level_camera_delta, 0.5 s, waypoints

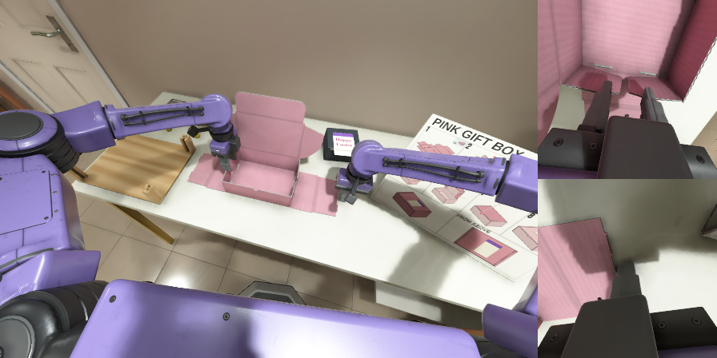R 254 599 327, 0 100 -1, 97 -1 -26, 0. L -135 537 429, 0 100 -2, -27 -2 -96, 41. Base. Head 7 56. Camera 618, 0 83 56, 100 0 0

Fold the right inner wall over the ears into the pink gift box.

R490507504500500500500 L498513498499500500501 B500500500
